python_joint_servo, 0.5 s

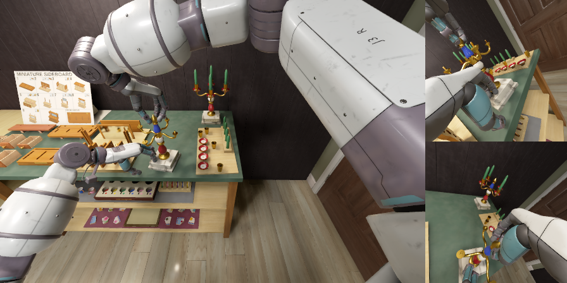R joints 141 15 -115 86 88 -101 136, 795 -44 247, 1 0 -100, 29 -96 0, 14, tips 19 40 153, 34 74 155, 9 75 154. L joints 65 28 -31 94 79 -65 -42, 770 40 42, 13 -34 -93, -30 88 -36, 61, tips 22 -17 153, 30 -99 155, 6 -99 154. Torso joints 422. Base. Head -24 40. Camera 216 -35 566, 71 -32 -63, -41 -91 0
right.servo_j([2.465, 0.263, -2.004, 1.497, 1.542, -1.771, 2.381])
right.gripper.move(0.014)
right.move_thumb(0.019, 0.040, 0.153)
right.move_index(0.034, 0.074, 0.155)
right.move_middle(0.009, 0.075, 0.154)
left.servo_j([1.130, 0.490, -0.538, 1.632, 1.381, -1.136, -0.734])
left.gripper.move(0.061)
left.move_thumb(0.022, -0.017, 0.153)
left.move_index(0.030, -0.099, 0.155)
left.move_middle(0.006, -0.099, 0.154)
torso.move(0.422)
base.move(0.000, 0.000, 0.000)
head.move(-0.422, 0.690)

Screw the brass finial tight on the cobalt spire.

right.servo_j([2.491, 0.337, -2.008, 1.618, 1.416, -1.618, 2.131])
right.gripper.move(0.018)
right.move_thumb(0.019, 0.038, 0.153)
right.move_index(0.034, 0.075, 0.155)
right.move_middle(0.009, 0.077, 0.154)
left.servo_j([1.142, 0.486, -0.560, 1.613, 1.362, -1.157, -0.720])
left.gripper.move(0.046)
left.move_middle(0.006, -0.091, 0.155)
torso.move(0.420)
